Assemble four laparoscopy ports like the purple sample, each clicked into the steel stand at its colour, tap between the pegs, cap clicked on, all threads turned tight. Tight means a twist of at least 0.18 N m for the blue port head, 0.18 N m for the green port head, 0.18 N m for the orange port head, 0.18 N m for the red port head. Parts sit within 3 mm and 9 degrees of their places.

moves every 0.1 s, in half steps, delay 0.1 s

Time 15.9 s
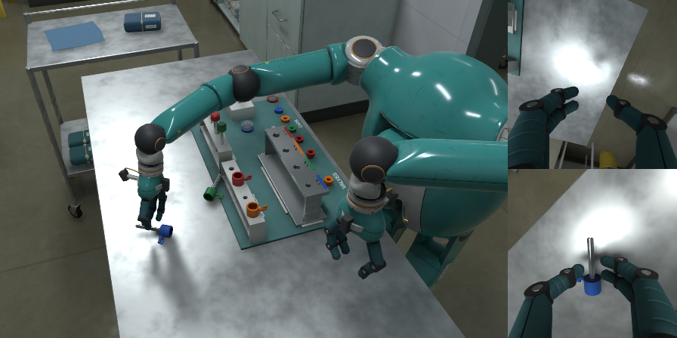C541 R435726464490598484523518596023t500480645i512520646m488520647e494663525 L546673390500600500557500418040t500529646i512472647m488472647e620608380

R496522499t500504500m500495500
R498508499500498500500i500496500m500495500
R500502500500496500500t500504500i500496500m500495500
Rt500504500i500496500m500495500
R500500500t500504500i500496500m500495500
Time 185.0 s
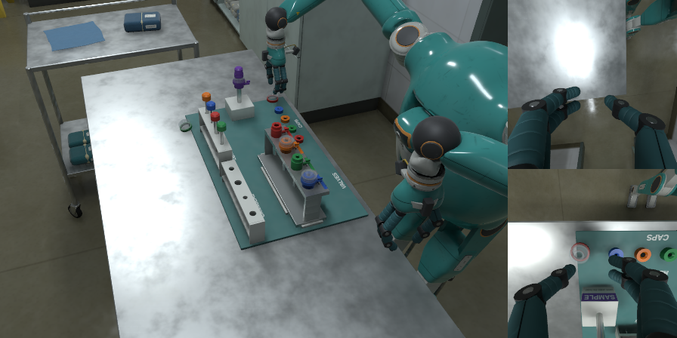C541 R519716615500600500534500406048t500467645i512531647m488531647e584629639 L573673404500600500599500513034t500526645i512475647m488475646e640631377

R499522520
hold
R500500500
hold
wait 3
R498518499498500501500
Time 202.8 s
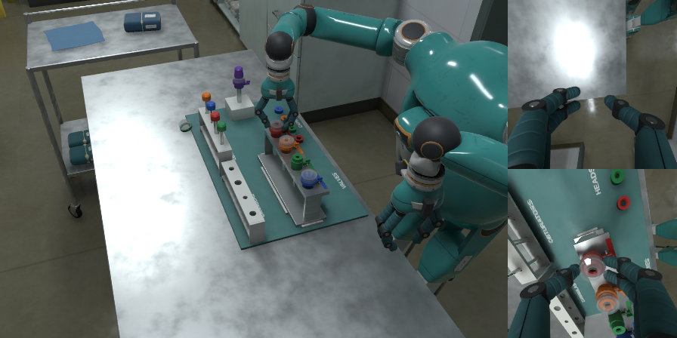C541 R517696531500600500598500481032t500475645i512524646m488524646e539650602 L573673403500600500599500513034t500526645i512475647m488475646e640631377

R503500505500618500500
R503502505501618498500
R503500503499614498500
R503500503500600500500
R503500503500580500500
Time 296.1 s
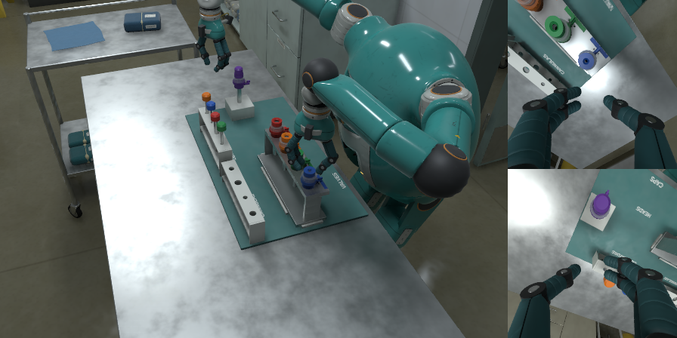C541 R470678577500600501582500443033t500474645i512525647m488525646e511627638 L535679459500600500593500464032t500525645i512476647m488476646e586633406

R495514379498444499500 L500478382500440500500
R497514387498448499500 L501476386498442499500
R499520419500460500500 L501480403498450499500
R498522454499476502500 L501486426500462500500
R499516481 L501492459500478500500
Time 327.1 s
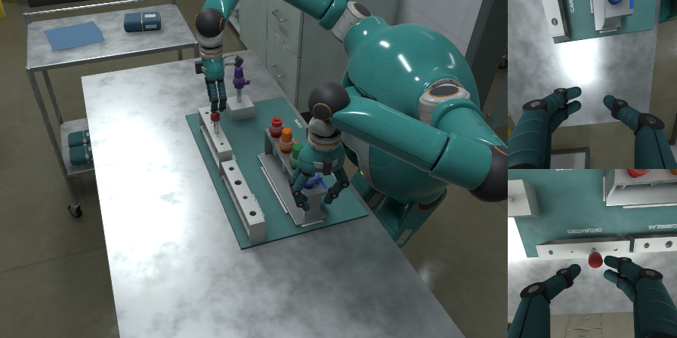C541 R474684539500600501532501405034t500474646i512525647m488525647e503614606 L534673430500600500599500515032t500525645i512476647m488476646e601632403

hold
hold
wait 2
R499518496498500499500
R498536491
R500544494499502498500
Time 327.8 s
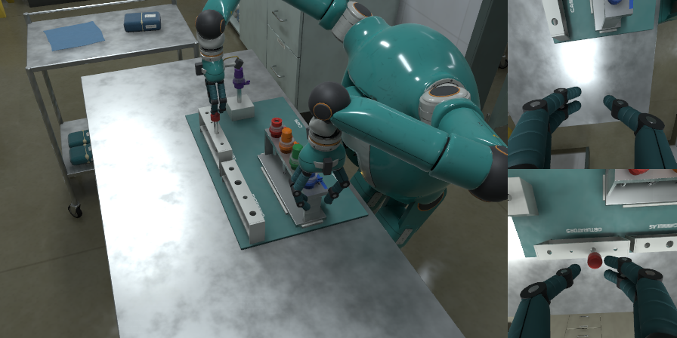C541 R473688538500600500532500405034t500474645i512525647m488525647e502615606 L534673430500600500599500515032t500525645i512476647m488476646e601632403

R501536498500504500500t500504500i500496500m500496500
R500522500500502500500t500509500i500492500m500492500
R500508500500498500500t500504499i500496499m500497499
Rt500502500i500497500m500497500
R501500498500498500500i500495500m500495500
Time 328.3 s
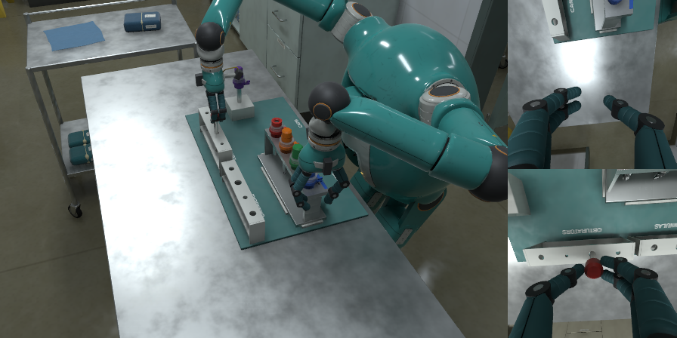C541 R473693538500600500532500405023t500480645i512519646m488520646e501618605 L534673430500600500599500514032t500525645i512476647m488476646e601632404

Rt500499500i500496500m500496500
Ri500495500m500495500
Rt500506498i500498499m500498499
Rt500513496i500495498m500495498
Rt500518493i500491496m500491496
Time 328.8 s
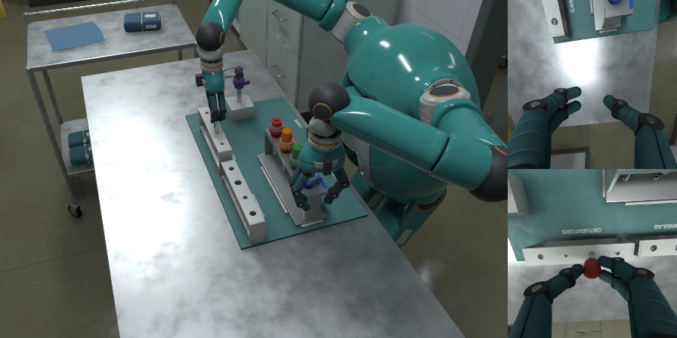C541 R473693537500600500532500405019t500480645i512516647m488517647e501618605 L534673430500600500599500515032t500525645i512476647m488476646e601632404

Rt500515494m500490496
R500494500t500514495i500489496m500488496
R500468500
R500438500
R500418500
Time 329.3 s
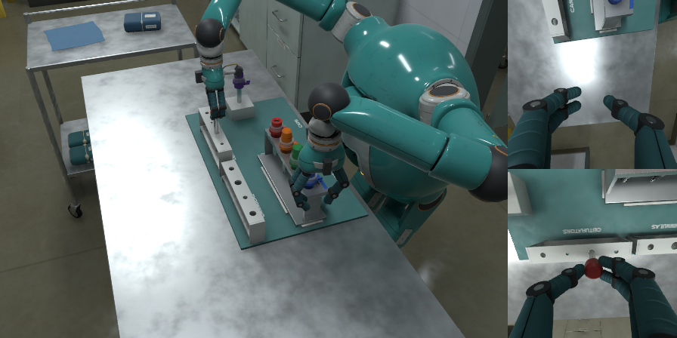C541 R473686537500600500532500405018t500482645i512516646m488517646e502615605 L534673430500600500599500514032t500525645i512476647m488476646e601632404

R502412501
R504408501
R512410501500498500500e523460498
R548426500500490500500
R587442500500484500500
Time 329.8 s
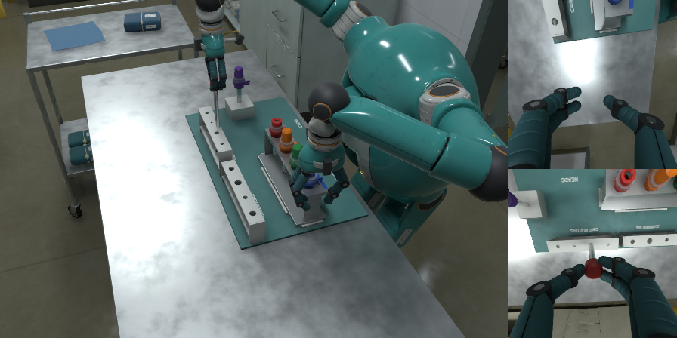C541 R478663537500600499535499406018t500482645i512516646m488517646e508606606 L534673430500600500599500515032t500525645i512476647m488476646e601631404

R609454502500480500500
R617454502500478500500
R617456502502478499500
R612460501502480499500
R589472501501484498500
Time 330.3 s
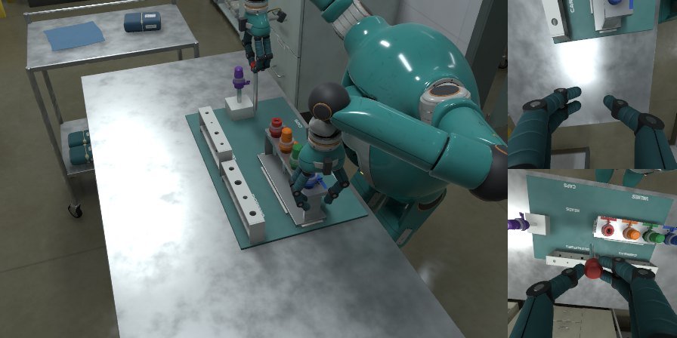C541 R508651538499600500552500415018t500482645i512516646m488517646e516597612 L534673430500600500599500515032t500525645i512476647m488476646e601631404

R560488501501488498500
R529498501
R508500500
hold
hold
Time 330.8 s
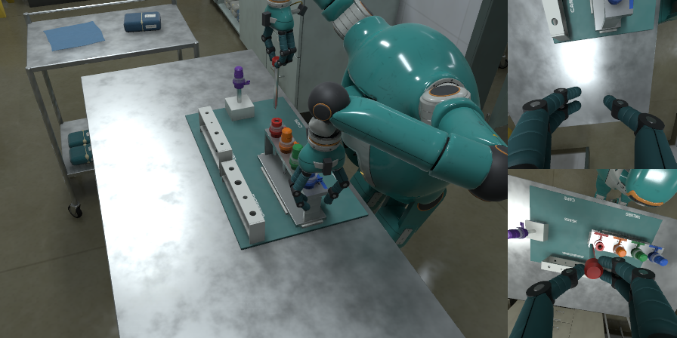C541 R516650538500600500557500418018t500482645i512516646m488517646e518596613 L534673430500600500599500515032t500525645i512476647m488476646e601631404

hold
R500500500
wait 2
R502506486498498499500
R503510474494498498500e498496483
R504512470
R503512472496500501500
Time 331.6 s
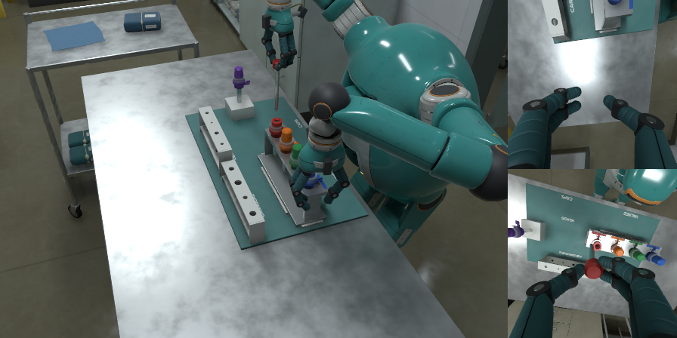C541 R516651534501600498557498418018t500482645i512516646m488517646e517595610 L534673430500600500599500515032t500525645i512476647m488476646e602631404

R502522484
R502528494498500499500
R500520500
hold
hold
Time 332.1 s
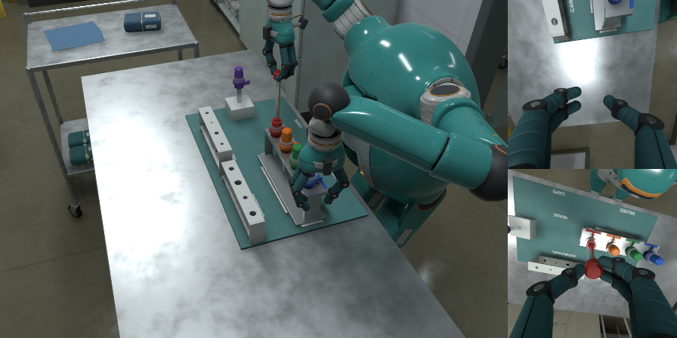C541 R517656531501600496557496418018t500482645i512516646m488517646e516597609 L534673430500600500599500514032t500525645i512476647m488476646e601631404

R500526500
R500554500
R500574500
R500582500
R500586500
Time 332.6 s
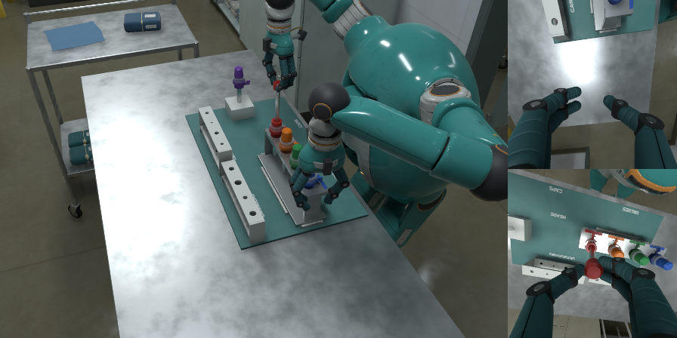C541 R517668531501600496557497418018t500482645i512516646m488517646e512601607 L534673430500600500599500515032t500525645i512476647m488476646e601631404

R500584500
R500568500
R500552500e490510489
R500538500e494506490
R502528501
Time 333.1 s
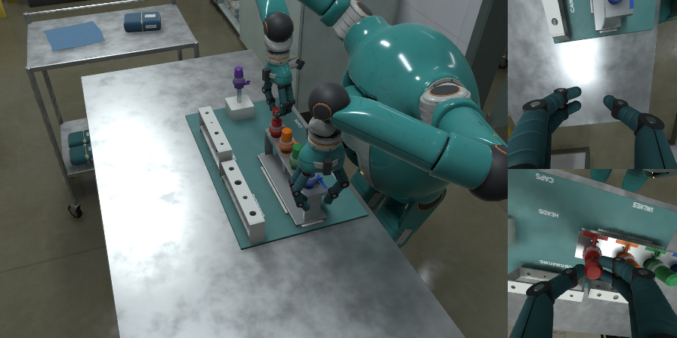C541 R517687531501600496557497418018t500482645i512516646m488517646e508606604 L534673430500600500599500515032t500525645i512476647m488476646e601632404

R502514501
hold
hold
hold
R500500500500504500500t500507498i500494498m500494498
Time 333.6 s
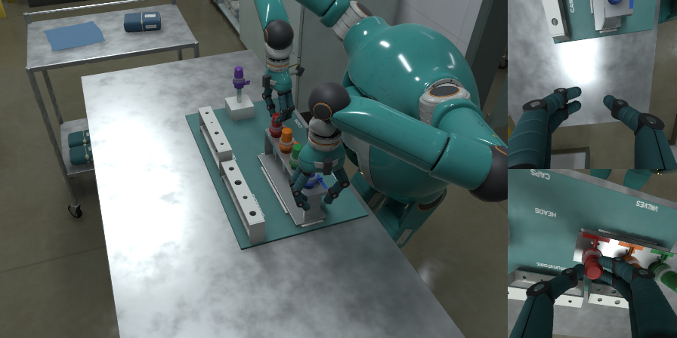C541 R517690531501600496557497418018t500482645i512516646m488517646e507607604 L534673430500600500599500515032t500525645i512476647m488476646e601632404

R500500500500506500500t500501500i500499500m500499500
Rt500499500i500502500m500502500
Rt500497500i500503500m500503500
Rt500496500i500504500m500504500
Rt500493500i500508500m500507500
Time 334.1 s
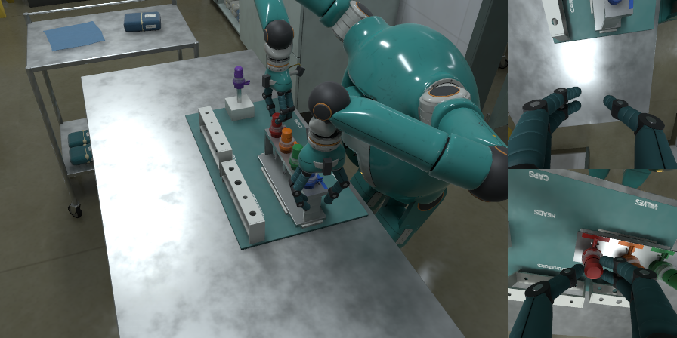C541 R517690531501600496555497417025t500478645i512520647m488520647e507606604 L534673430500600500599500515032t500525645i512476647m488476646e601632404

Rt500495500
hold
R499496502
R499478502t500499500
R497456503500498500500t500496500i500503500m500504500
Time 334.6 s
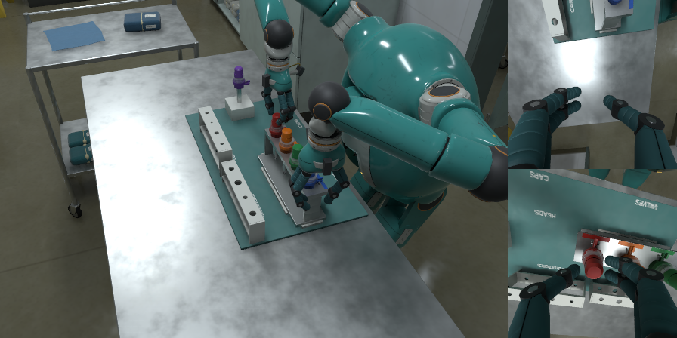C541 R517688532501600496555497417036t500473645i512526647m488526647e508606604 L534673430500600500599500514032t500525645i512476647m488476646e601632404

R491438512502490501500t500495500i500504500m500505500
R486426523502480501500
R482418528504474501500
R479420532504472501500
R483436526504476501500
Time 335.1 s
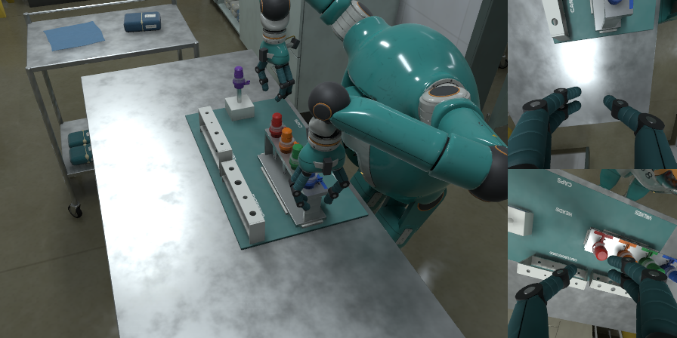C541 R513668537501600498569498428045t500469645i512530647m488531647e512602613 L534673430500600500599500515032t500525645i512476647m488476646e601632404

R489454520502482501500
R494474509
R497492503502498501500
hold
hold
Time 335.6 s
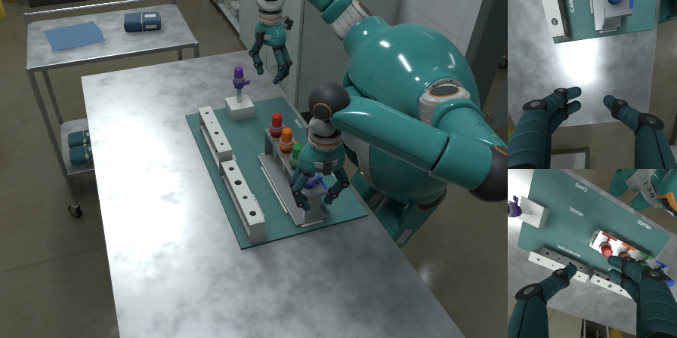C541 R511662540500600500575499434045t500469645i512530647m488531647e514602615 L534673430500600500599500515032t500525645i512476647m488476646e601632403

hold
R500500500
hold
hold
hold
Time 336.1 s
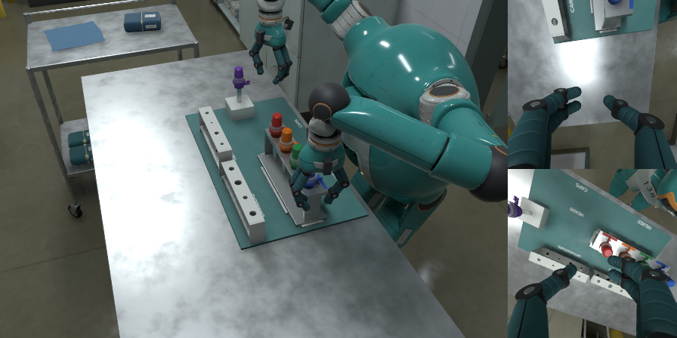C541 R511662540500600500575499434045t500469645i512530647m488531647e514602615 L534673430500600500599500515032t500525645i512476647m488476646e601632404

hold
hold
hold
hold
hold
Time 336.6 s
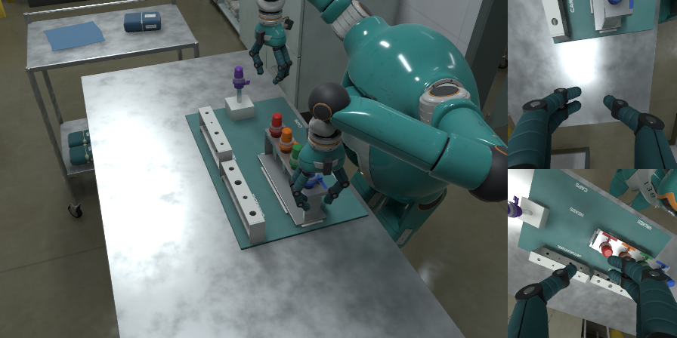C541 R511662540500600500575499434045t500469645i512530647m488531647e514602615 L534673430500600500599500515032t500525645i512476647m488476646e601632404

done
